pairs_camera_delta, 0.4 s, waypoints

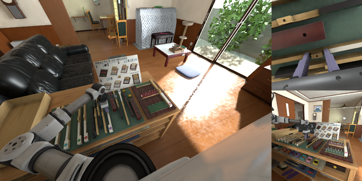R -232 144 726, 0 69 72, 38 67 -64, 38. Base. Camera 668, 0 -69 -72

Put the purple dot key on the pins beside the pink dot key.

grip=-38 | base forward=+0 left=+0 turn_left=+0.0
